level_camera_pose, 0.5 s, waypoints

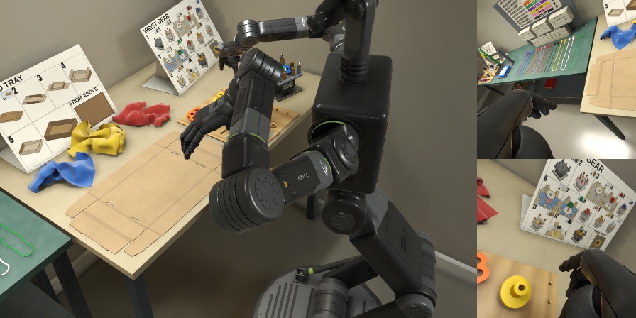R -61 914 1604, 0 100 0, -58 0 82, 69, tips 15 -10 124, 15 104 124, 6 44 74, -10 40 66, -22 39 60. L -78 682 870, 0 100 -1, 100 0 7, 96, tips 15 12 123, 21 -106 124, 4 -106 125, -13 -107 122, -28 -104 102. Base. Camera 1069, -2 64 77, 100 3 0
R485729651500600500442500582069t500500500i500500500m500500500r500500500l500500500 L481671468500600499600500507096t500500500i500500500m500500500r500500500l500500500 B500500500

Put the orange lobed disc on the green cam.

R456745632501600500435500576069 L480671467
